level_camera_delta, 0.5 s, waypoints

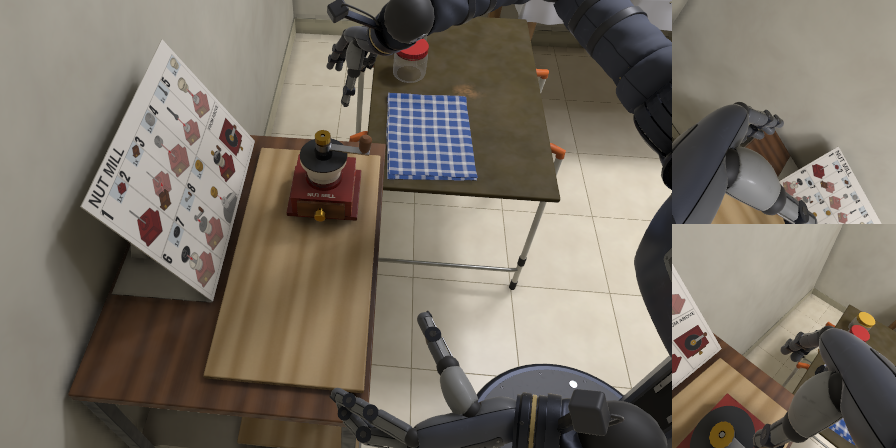R 4 641 815, -35 93 -9, -18 3 98, 90, tips 15 -6 124, 24 99 126, 7 99 125, -10 40 66, -21 39 60. L 47 538 233, -60 9 80, 75 -29 59, 96, tips 15 12 123, 21 -106 124, 4 -106 125, -13 -107 122, -28 -104 102. Base. Camera 900, -1 80 61, 100 1 0

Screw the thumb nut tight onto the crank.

R536502568498483518499t500500500i500499500m500500500r500500500l500500500 L500500501500500500500
